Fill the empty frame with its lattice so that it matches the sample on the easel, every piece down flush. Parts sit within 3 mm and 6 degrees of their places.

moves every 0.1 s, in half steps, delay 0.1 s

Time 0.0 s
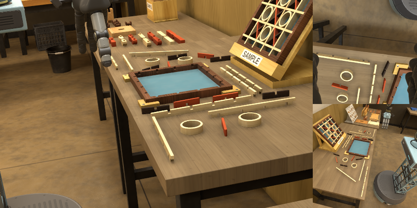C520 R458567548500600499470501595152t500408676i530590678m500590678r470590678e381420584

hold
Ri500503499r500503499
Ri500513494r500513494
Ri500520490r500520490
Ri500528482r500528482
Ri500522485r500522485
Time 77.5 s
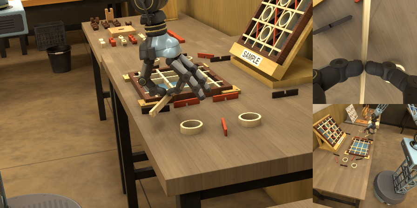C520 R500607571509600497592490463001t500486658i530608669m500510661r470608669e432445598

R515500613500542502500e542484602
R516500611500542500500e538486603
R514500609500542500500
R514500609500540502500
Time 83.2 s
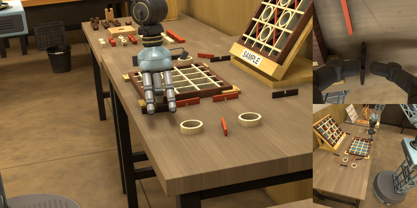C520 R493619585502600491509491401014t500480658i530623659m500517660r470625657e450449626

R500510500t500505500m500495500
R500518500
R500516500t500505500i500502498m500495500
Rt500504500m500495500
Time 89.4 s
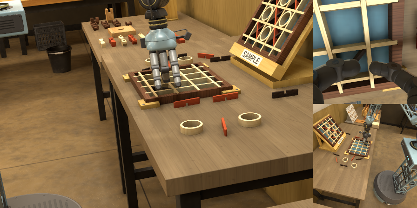C520 R500613622507599490512490401013t500481658i530624657m500517660r470624658e449442653

R514494480500428500500
R514494478500428500500e487496418
R515496476498430500500e487498420
R514498478498430500500r500502498e484502422
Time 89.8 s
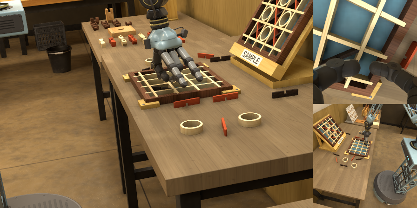C520 R503612618511599494565488425013t500481658i530625657m500517660r470623658e446441636

R514498478500430500500e482506421
R512498478500430500500e481508419
R514498478500428498500e481510417
R514500478500428498500e480516415
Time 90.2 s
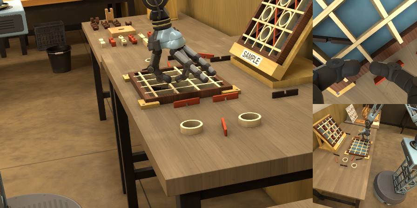C520 R505612614512599497591487461013t500481658i530625657m500517660r470623659e443442624

R512500478500430498500e478520414
R512502478500430498500e476524414
R514500478500428498500e476528414
R514502478500428498500e475532416
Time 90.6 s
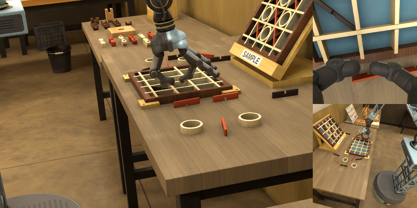C520 R508612609513599503598487512013t500481658i530625657m500517660r470623659e439445607

R514500478500430498500e475536418
R512502478500430498500e474540420
R514502478500428498500e478544425
R514504478500428498500e480548431
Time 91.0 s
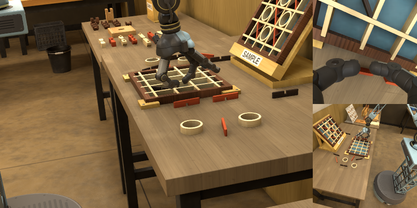C520 R511612605510599509579486560013t500481658i530625657m500517660r470623659e434453591

R514504480500430498500e482552435
R514506480500430498500e484554442
R514506480502428498500e489554449
R514510480502428498500e494556456
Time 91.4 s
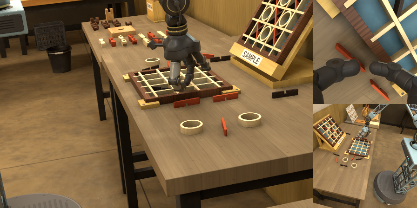C520 R514613601505599513538486591013t500481658i530625657m500517660r470623659e430463577

R512512482500430498500e497556463
R509514485500436498500
R506516491500446500500
R503520496500462500500
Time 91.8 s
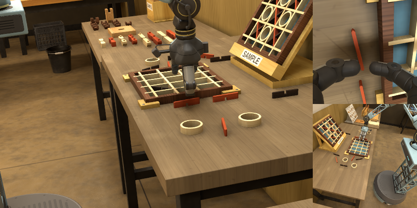C520 R516615597499599515489485598013t500481658i530625657m500517660r470623659e429474569

R502522498500478500500
R500514500
R500504500
hold
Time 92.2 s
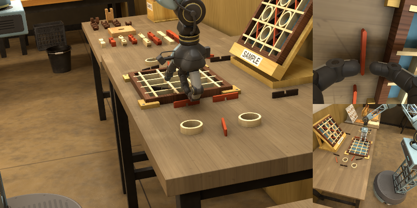C520 R516619596496599514471485594013t500481658i530625657m500517660r470623659e431480568

hold
R500510500t500502500m500498500r500502498
R500520500t500505500m500495500
hold
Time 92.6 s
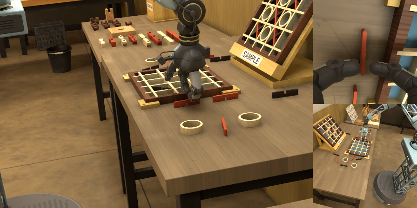C520 R516620596496599514471485595013t500481658i530625657m500517660r470623659e431480568

R500506500t500505500m500495500
Rt500504500m500495500
Rt500504500m500495500
Rt500504500m500495500
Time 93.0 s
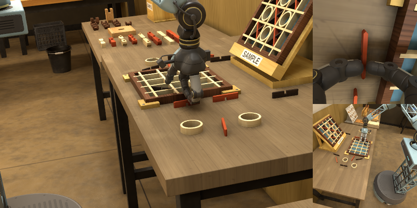C520 R516622596496599514471485595002t500486658i530625657m500511660r470622659e432481568

Rt500500499m500498499
Rt500501498i500495504m500496497r500500499
Ri500493506r500497502
R500496500t500503498i500493506m500495498r500496503
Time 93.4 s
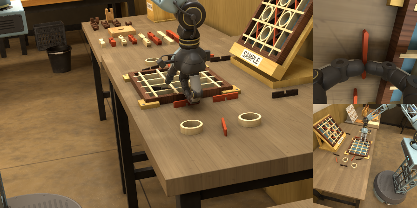C520 R516622596496599514471485595000t500487659i530624657m500510661r470621660e432481568

R500472500i500493506r500498501
R495448507500496500500i500492506r500501499
R476440540501474496500
R455448577499450494500e478450506
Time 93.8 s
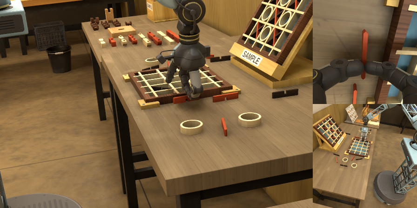C520 R516617596496599514470485594000t500486659i530615665m500509661r470612667e430478568

R439468605499438494500i500496502r500503497e488458512
R434486614501436494500e497470516
R435502608503440496500e505482517
R443508595503448496500e512494514
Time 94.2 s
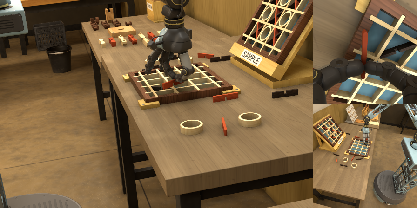C520 R505610616495599512435488575000t500486659i530609668m500509661r470610669e427468571

R461518566502462498500
R478524539502476498500
R491518515
hold
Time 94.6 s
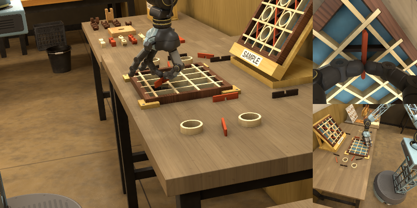C520 R496613630494599511416489553000t500486659i530609669m500509661r470609669e430468573

hold
hold
hold
R500502500
R498504502500498500500
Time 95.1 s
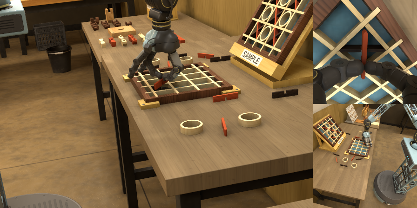C520 R496614631494599512415489552000t500486659i530609669m500509661r470609669e430469573

R498508502
R498508500
R498506498
R499504496
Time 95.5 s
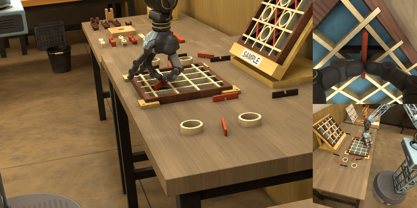C520 R496615631494599512415489551000t500486659i530609669m500509661r470609669e431470573

R498506498
R500508500
R500510502
R500510502
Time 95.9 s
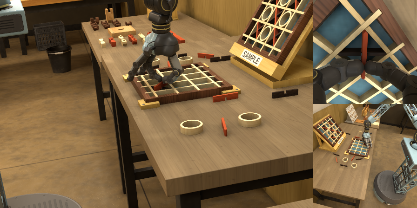C520 R495617631494599512415489551000t500486659i530609669m500509661r470609669e431470573

R500510500498500500500
R502508500498500502500
R502508502
R500508502
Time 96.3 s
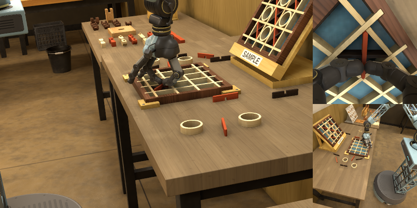C520 R496619631493599511415489551000t500486659i530609669m500509661r470609669e433472574

R500506502498500500500
hold
hold
hold
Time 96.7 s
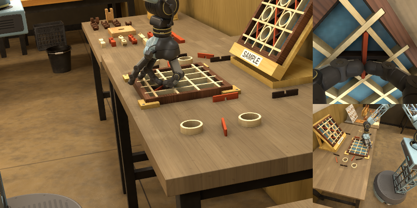C520 R496620631493599510415489552000t500486659i530609669m500509661r470609669e434472575

hold
Rt500502499m500498498r500503498
R500498500t500501500m500499500r500501500
R500496500t500499500m500501500
hold
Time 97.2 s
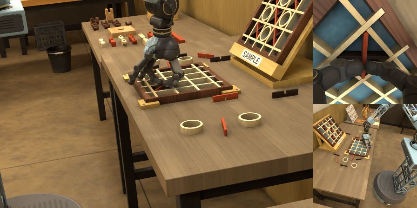C520 R496620631493599510415489552000t500486659i530609669m500509661r470610669e434472575

Rt500498500m500502500r500499501
R500494498500502500500t500496500i500507496m500505500r500506496
R502478490500512500500t500494499i500511493m500507499r500510492
R507462475500524500500t500496499i500512492r500509493
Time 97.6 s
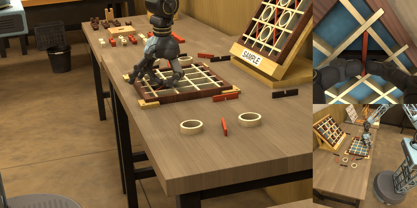C520 R496619631493599510415489552003t500485659i530610668m500511661r470610669e433471575

R518456438498542500500i500508493r500508493e461472482
R527462401498556502500i500505495r500507494e454478473
R534476376500566502500i500504496
R537488371498568502500i500505496r500504497
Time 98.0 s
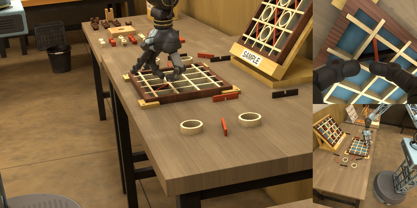C520 R499611619496599510433490573012t500481658i530619662m500517660r470621660e426465572

R537496369498568502500
R537498369498568502500i500505496e482510478
R535500366498570502500e486516479
R537502369496570501500e495518485
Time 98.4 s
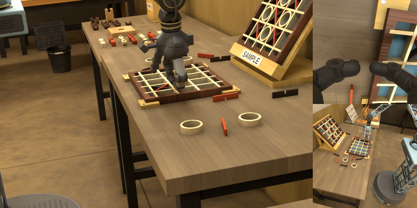C520 R507609588500599511483490598013t500481658i530624657m500517660r470625657e420467566

R539506371496568501500
R536512373498566502500i500502498
R532524386498562502500
R525536409498552500500
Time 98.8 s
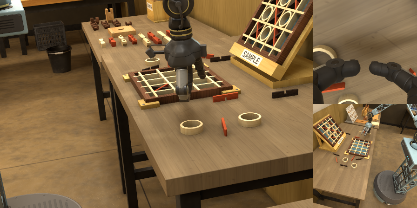C520 R514610564503600509526491596013t500481658i530623659m500517660r470625657e421472564

R516542448498534500500
R508540479498520500500
R503526496
hold
